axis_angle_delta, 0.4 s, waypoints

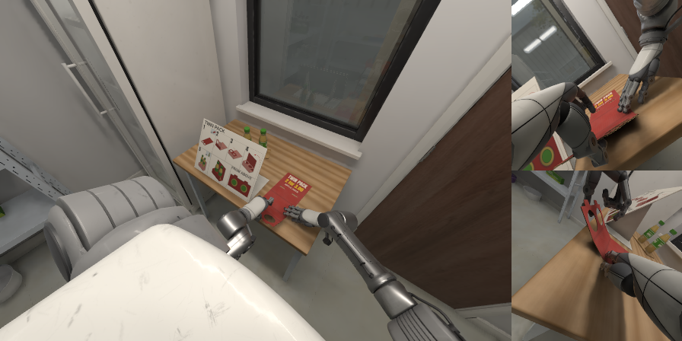R 530 159 -18, 0 4 -100, -5 100 4, 41, tips 30 105 101, 29 155 104, 4 168 108, -19 157 105. L 434 315 69, 46 2 -89, -88 -5 -46, 35, tips 13 -15 125, 16 -86 126, 7 -47 80, -10 -43 71. Base. Head 45 48. Camera 107 56 798, 47 47 -74, 71 -71 0

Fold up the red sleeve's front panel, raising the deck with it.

right position: 0.0 -0.3 -0.5; rotation: -0.96 0.13 -0.25 1.8; gripper: 3.8; thumb: 0.0 0.1 0.0; index: 0.0 0.0 0.1; middle: 0.0 -0.7 0.8; ring: 0.0 -0.1 0.0
left position: 7.1 0.0 5.0; rotation: -0.03 1.00 0.00 2.8; gripper: 3.5; thumb: 0.0 -0.2 -0.1; index: 0.0 0.1 0.0; middle: 0.0 0.0 0.0; ring: 0.0 0.0 0.0
base: 0.0 0.0 0.0
